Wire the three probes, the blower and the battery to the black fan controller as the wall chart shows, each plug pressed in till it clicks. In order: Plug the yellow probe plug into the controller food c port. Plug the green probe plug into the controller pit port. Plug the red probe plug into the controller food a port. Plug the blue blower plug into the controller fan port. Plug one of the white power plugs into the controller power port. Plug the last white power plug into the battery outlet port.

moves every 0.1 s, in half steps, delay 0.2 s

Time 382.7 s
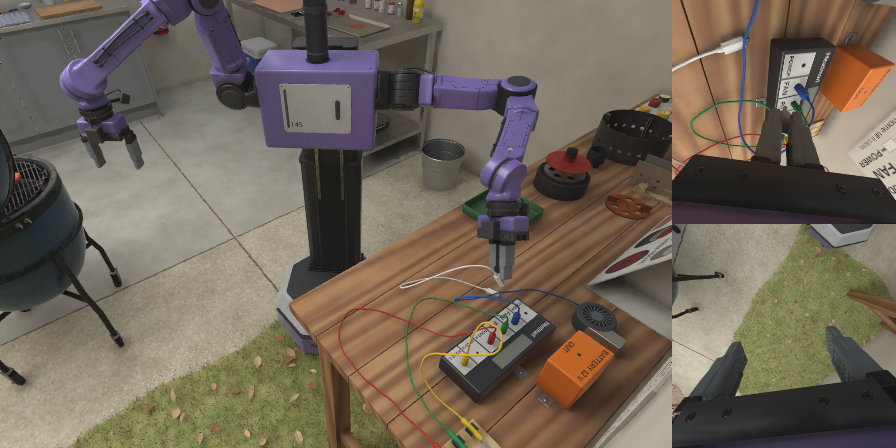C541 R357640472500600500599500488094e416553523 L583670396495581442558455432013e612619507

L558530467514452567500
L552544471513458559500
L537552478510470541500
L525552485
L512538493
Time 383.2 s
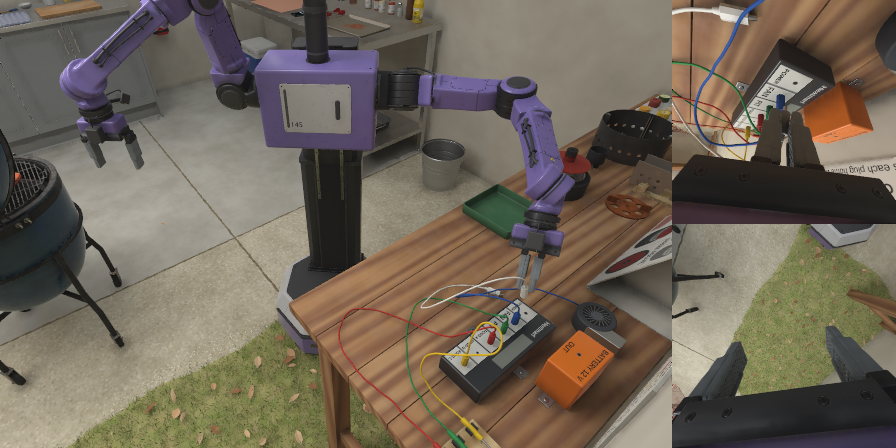C541 R357640472500600500599500488094e416553523 L593674390478580444587491452013e611618504

L506524498
hold
hold
hold
hold
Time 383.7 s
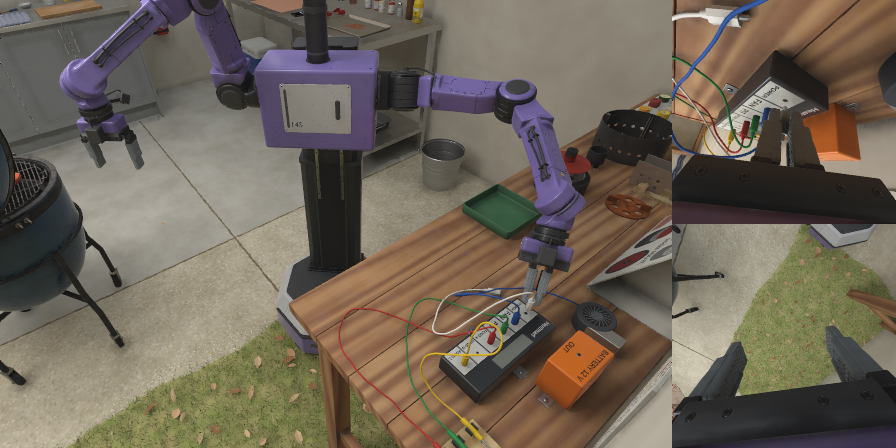C541 R357640472500600500599500488094e416553523 L596681388474579444591501459013e609619501

L498502500
L496506500
L496510502
L498512502
L498514500
L500514500
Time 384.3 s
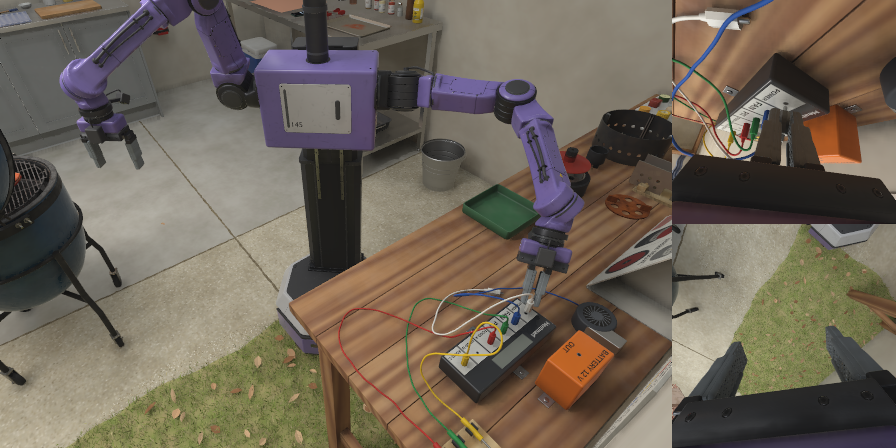C541 R357640472500600500599500488094e416553523 L596682388475579445591500459013e609619500

L498514500
L498516500
L498518500
L500522500
L500524500
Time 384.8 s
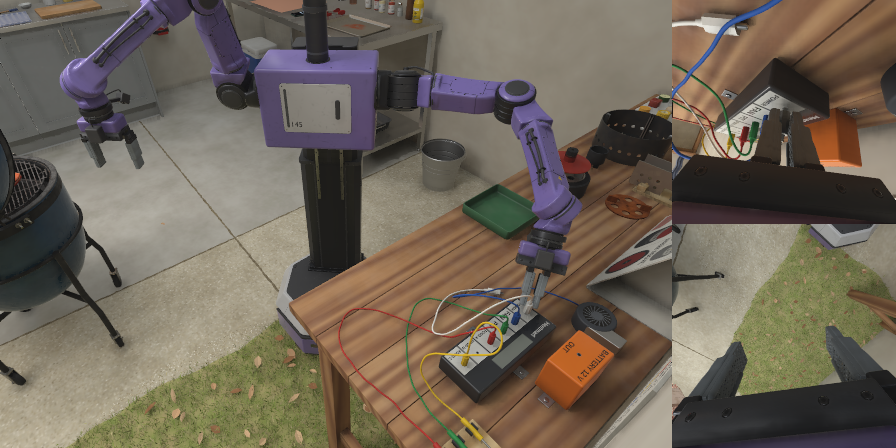C541 R357640472500600500599500488094e416553523 L596684388475579444591500459013e609619500

L500526500
L500524500
hold
hold
L498514500
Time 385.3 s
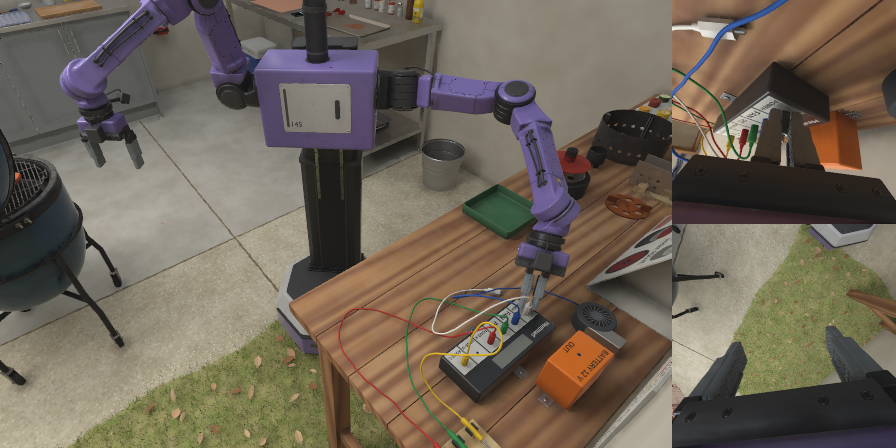C541 R357640472500600500599500488094e416553523 L596685388474578443591500459013e609619500

L498510500
L498506500
Re500498500 L498504500e500506500
hold
hold
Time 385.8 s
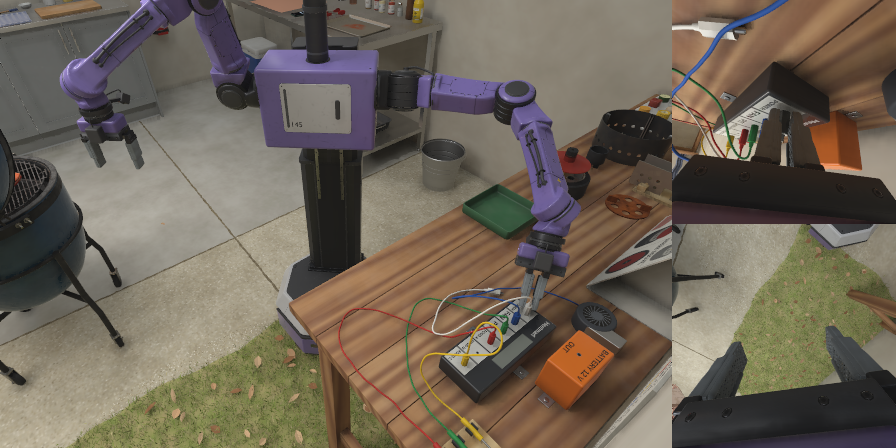C541 R357640472500600500599500488094e416553523 L596685388475578444591500459013e609619500

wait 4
L500500500500500500500
hold
hold
hold
L500500500500500500514
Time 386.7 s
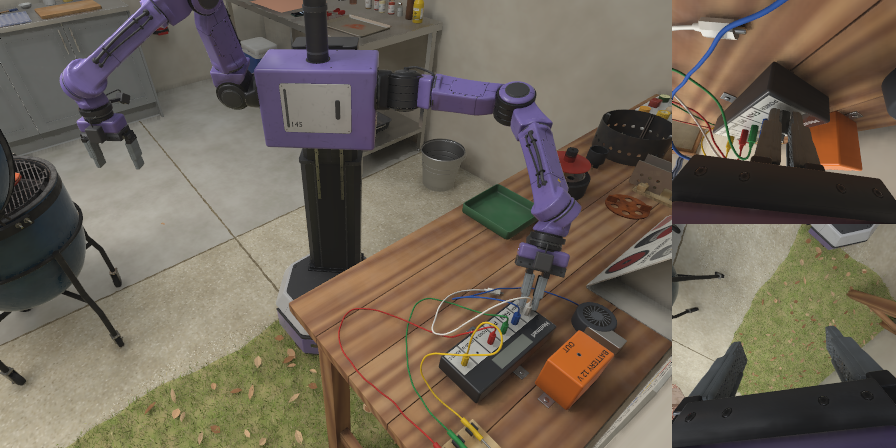C541 R357640472500600500599500488094e416553523 L596685388475579444591500459013e609620500

L500500500500500500513
hold
hold
L502494504
L505478514502500498500
L506458526502504492500
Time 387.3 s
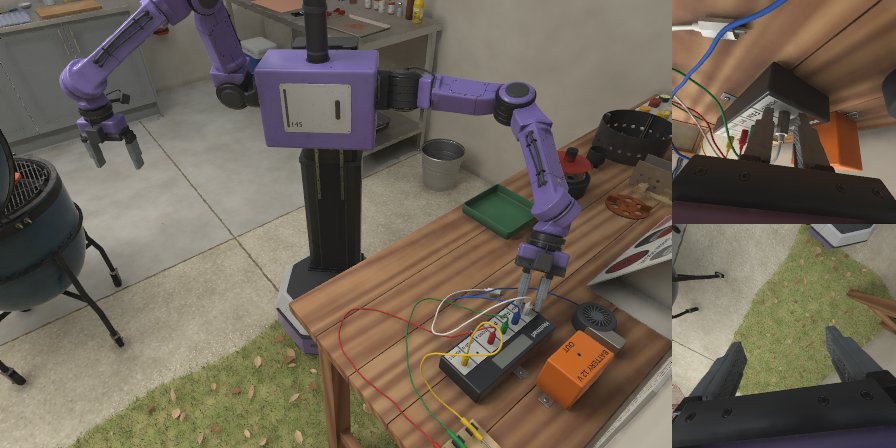C541 R357640472500600500599500488094e416553523 L596685388475579444591500459026e609620500

L502436536504512474500
L496424540505522454500
L488424533508532434500
L482432527511538422500
L481446521515542417500
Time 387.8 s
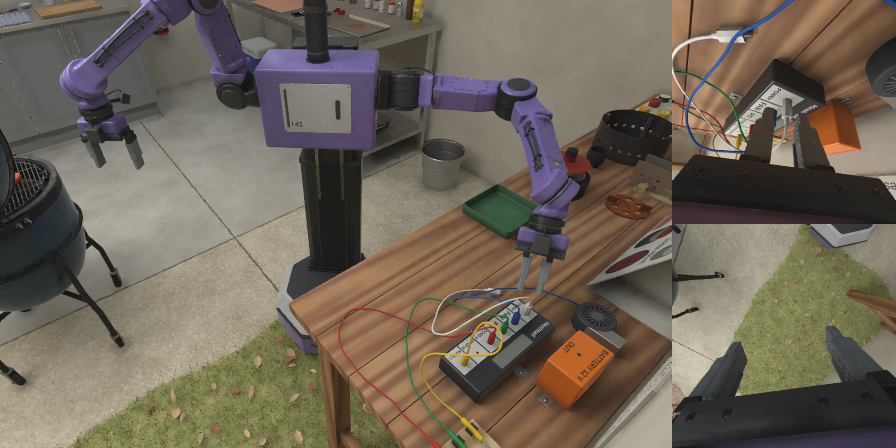C541 R357640472500600500599500488094e416553523 L596675394484584448586485451026e612619506

L481462519519544417504
L483478521523544417500
L483494523529544418504
L485506525533544420500
L486518527537544420505e473478450
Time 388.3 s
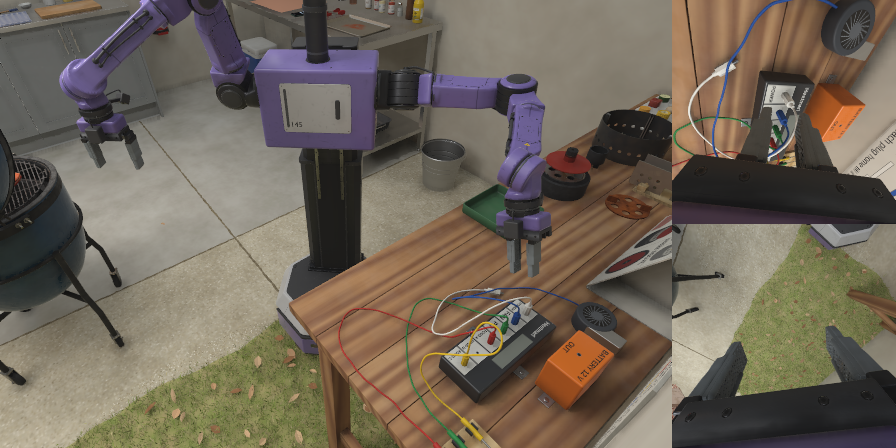C541 R357640472500600500599500488094e416553523 L593668398514589457556457429034e610616503

L488526529541544422500e469484446
L488534531544542424504e465486444
L488538531548540427500e458490435
L488540531552538429504e454488435
L488536529552534435500
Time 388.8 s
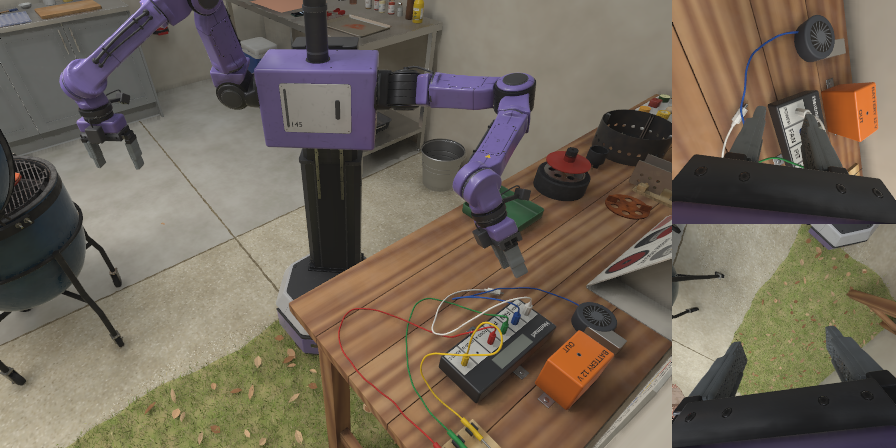C541 R357640472500600500599500488094e416553523 L590672404548582469509460409043e605612494

L488534527550530441505
L491526523541522452500
L493518518532516466500
L495510510
L498506506511504491500
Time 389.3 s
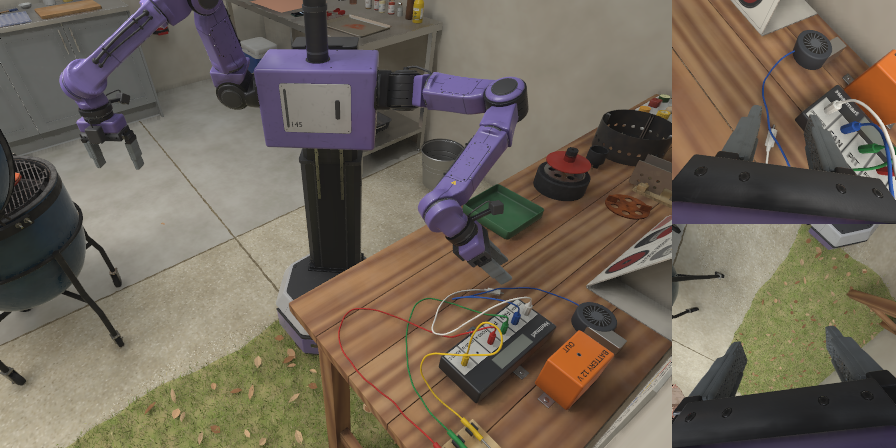C541 R357640472500600500599500488094e416553523 L588679409573565480479493402052e596610482

hold
hold
hold
L486508503500502500469
L469518508498504500500
L455530513498506500500
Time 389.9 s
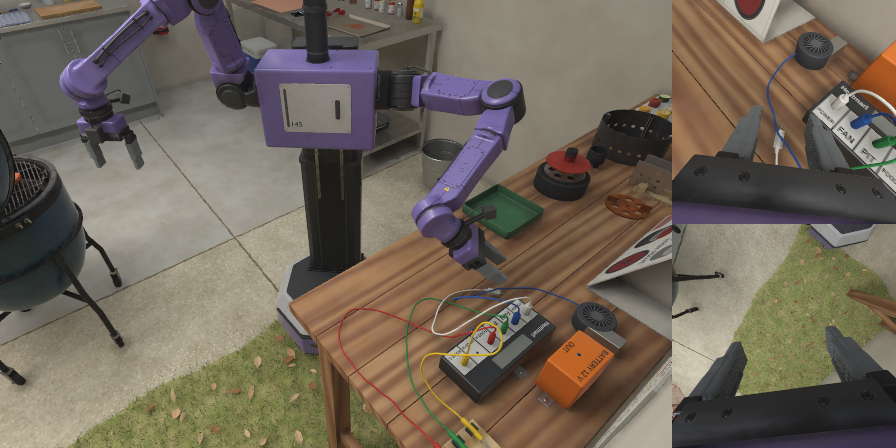C541 R357640472500600500599500488094e416553523 L588680410576562482476501403052e593609479

L451538515498506500500
L457548514500506500500e479514479
L465556512500506500500e481524479
L478560507
L490558503
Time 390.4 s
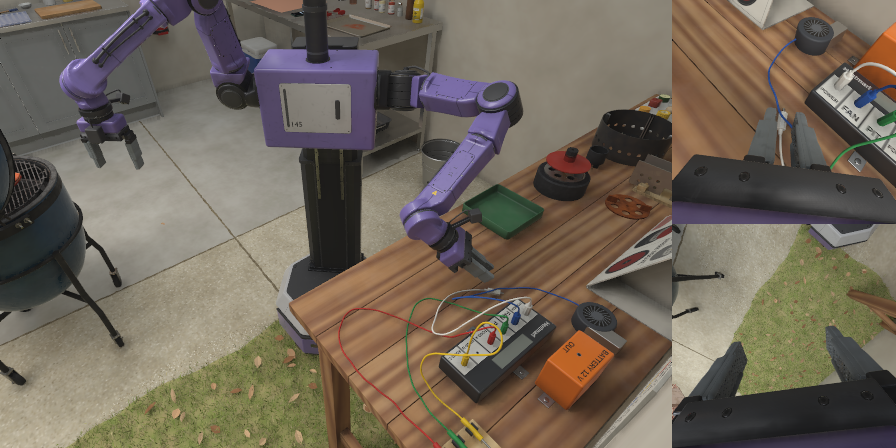C541 R357640472500600500599500488094e416553523 L581685412576561479473500404021e590610476

L502546498
L514532495
L523520491
L531510490
L535504488
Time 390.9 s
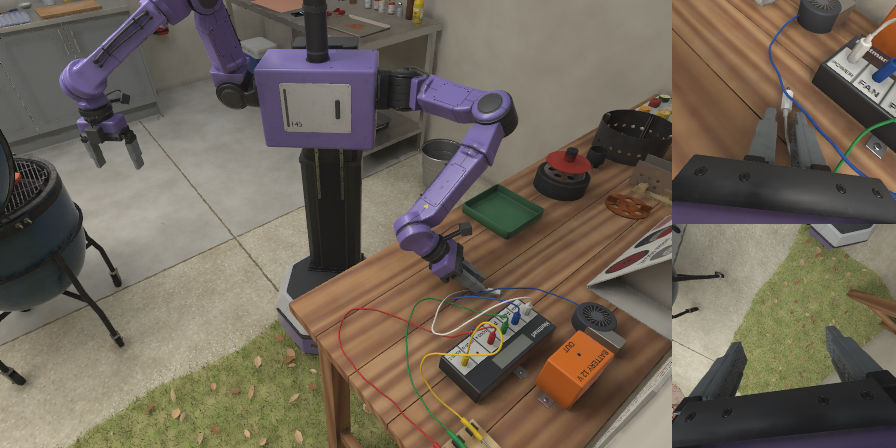C541 R357640472500600500599500488094e416553522 L579695412576561478472500404021e588614473

L535502490
L531500490
L524500493e513508511
L518500495
L512500497
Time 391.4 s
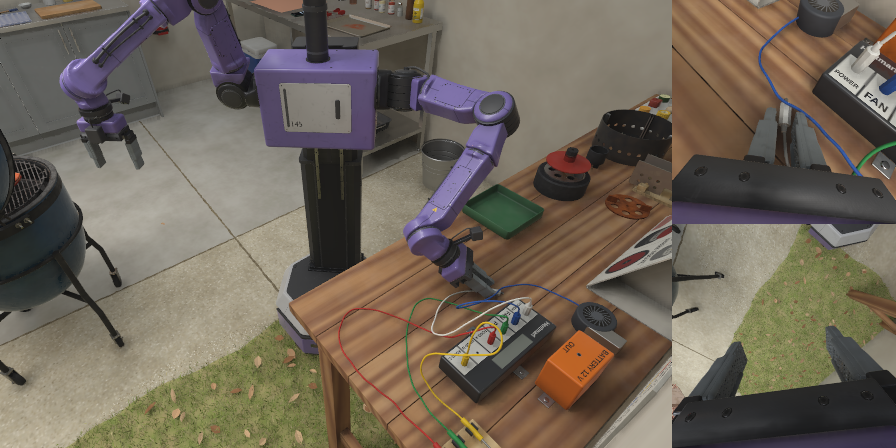C541 R357640472500600500599500488094e416553522 L585696410576562478472500404021e590615475

hold
hold
hold
L500500500500500500479
hold
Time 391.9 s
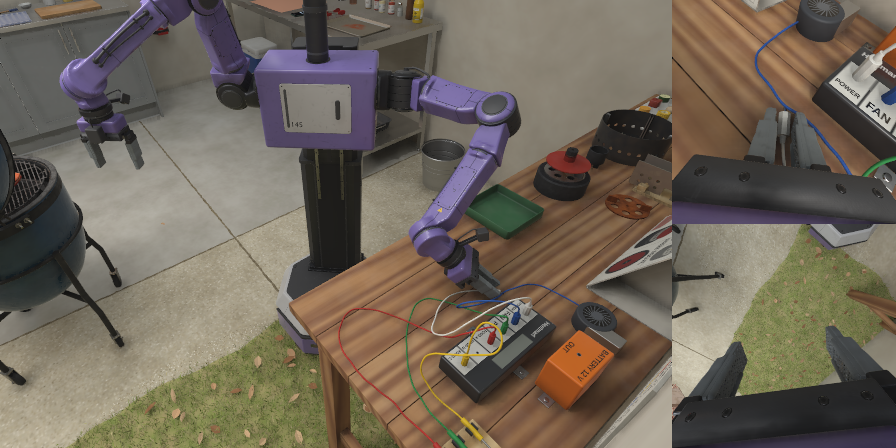C541 R357640472500600500599500488094e416553523 L587696410576562478472500404021e591616476

hold
L500500500
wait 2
L484492505
L467482510498500500500
L453454513494496504500
L451426513486490507500
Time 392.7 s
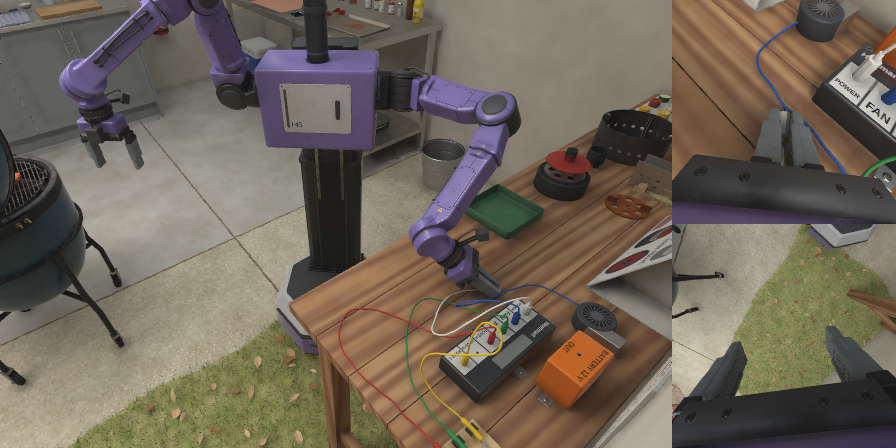C541 R357640472500600500599500488094e416553523 L587696410576562478472500404013e591615475

L466400506469480516500e521462525
L488386497452468525500
L513388483442458533500
L532398472436454536500
L542412462436452540500
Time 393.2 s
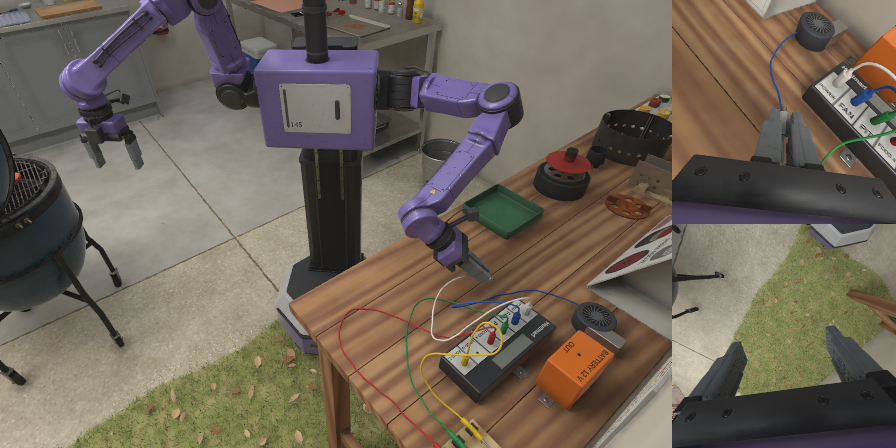C541 R357640472500600500599500488094e416553522 L580681411572564475482482403013e594609480

L546422459436450540500
L547430455437450542500e530504538
L547436451437448542500
L545448445439448545500
L542456436441446545500
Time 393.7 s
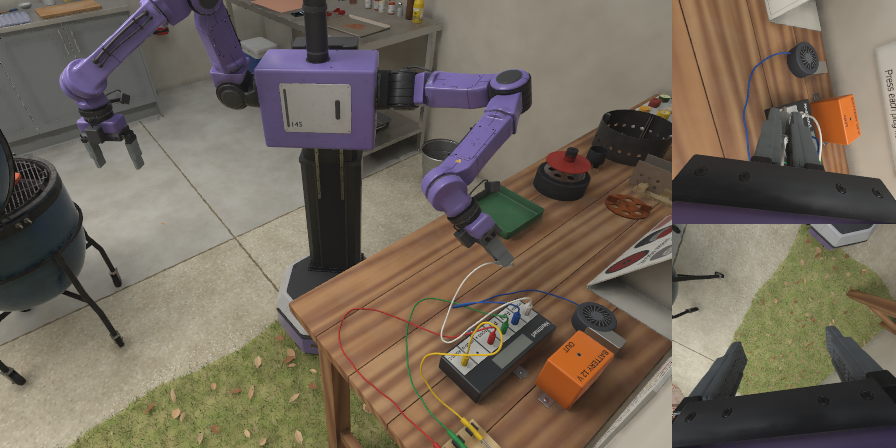C541 R357640472500600500599500488094e416553523 L588664404563571469522444420013e601607488

L536470430443446547500
L530480424443446547500
L527488421445446549500
L525494419447446549500
L523498417449444551500
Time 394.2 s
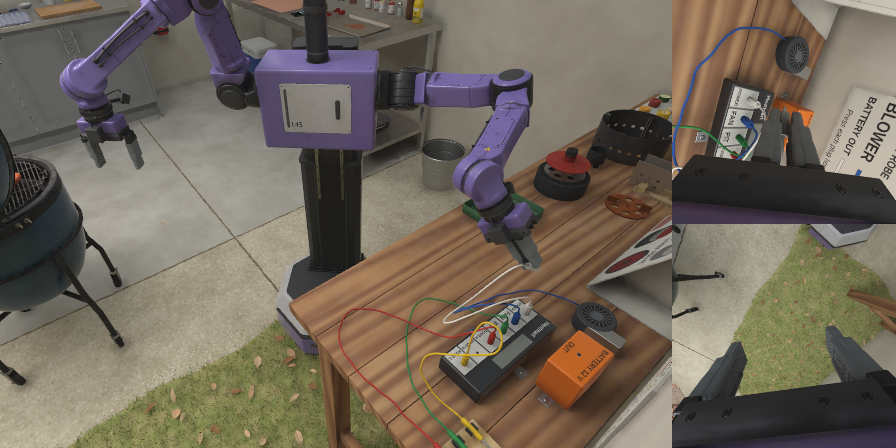C541 R357640472500600500599500488094e416553523 L594658393555575463560434455013e601607488

L523500415449444551500e474510464
L523500411451444553500e470514462
L523502407453444553500
L526504401455442555500
L526512397457444556500
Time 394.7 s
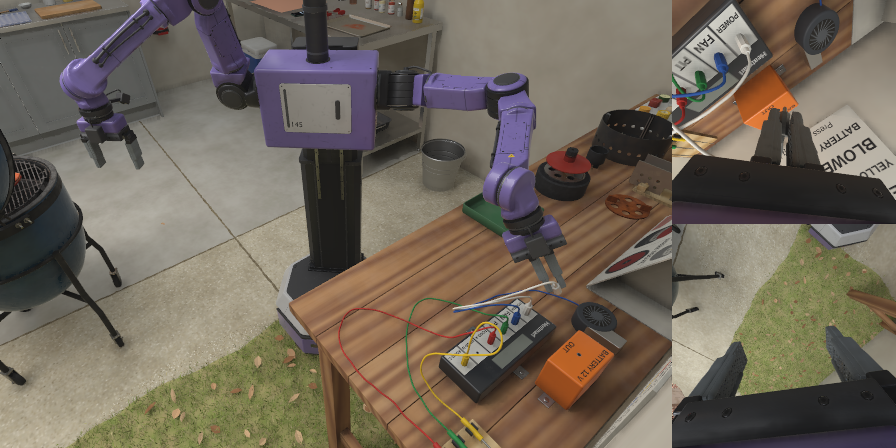C541 R357640472500600500599500488094e416553523 L599657377544578456588452504013e596608482

L524532405461448552500
L521556421467456544500
L513566447478470531500
L508564470
L503546486
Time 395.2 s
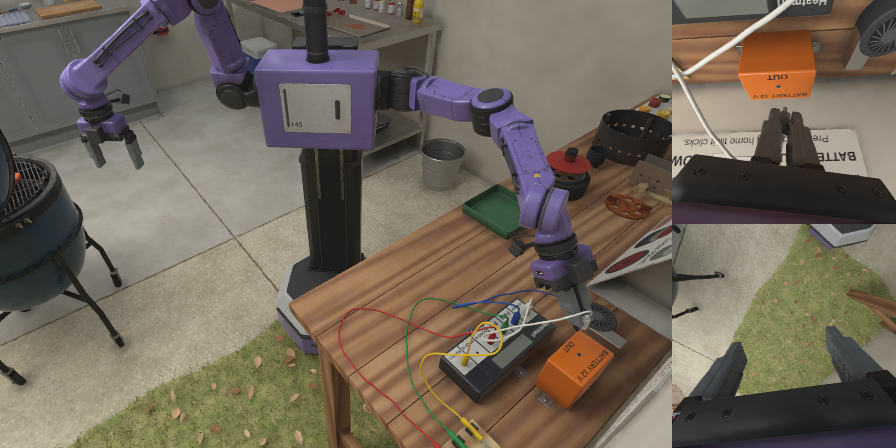C541 R357640472500600500599500488094e416553523 L604661359534579449589491544013e584612471

L500526496498498502500
hold
hold
hold
hold
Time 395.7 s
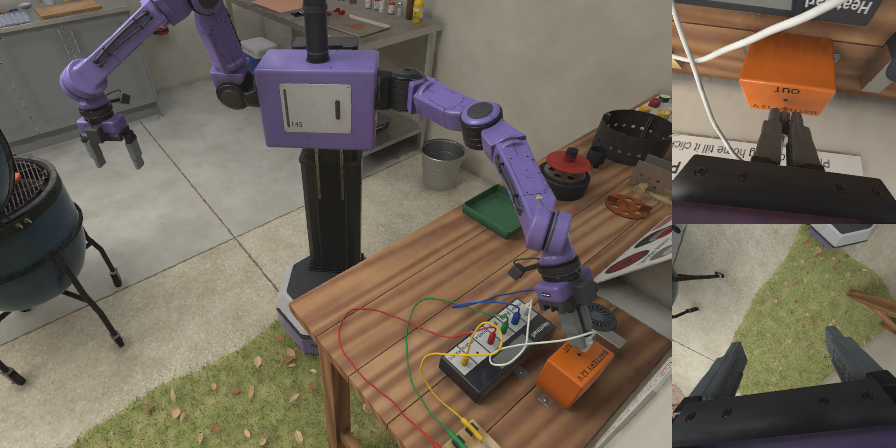C541 R357640472500600500599500488094e416553523 L605669355532579447586500551013e579617467

hold
hold
hold
hold
hold
